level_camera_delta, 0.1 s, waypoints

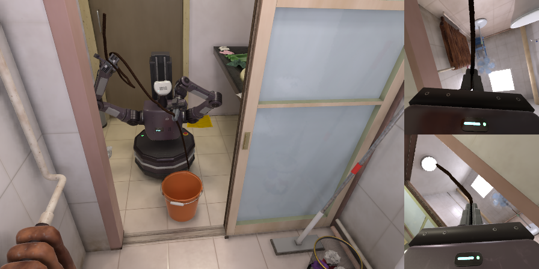R -469 474 1343, 28 -43 -86, -57 64 -51, 4. L -123 756 1261, -9 33 -94, 93 -32 -20, 4. Camera 1556, 2 56 83, 100 -4 0

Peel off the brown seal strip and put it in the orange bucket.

R500500499500501501497 L522506514506495508496
